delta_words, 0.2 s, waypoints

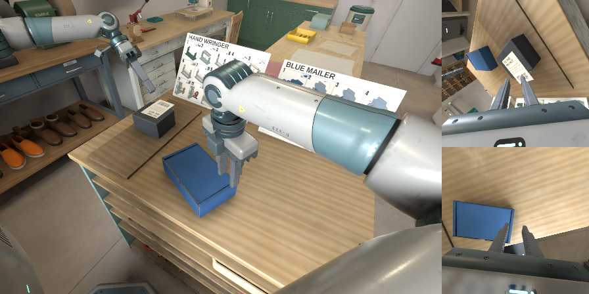R 46 429 344, 8 99 6, 61 0 -79, 38. L -247 425 755, 56 73 -38, -32 62 72, 30. Base. Camera 576, 4 69 72, 100 -6 0

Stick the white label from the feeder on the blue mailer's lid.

R right 1 near 1 L left 23 down 19 away 41 tipnear 21 ccw 15 tipright 9 B501500500
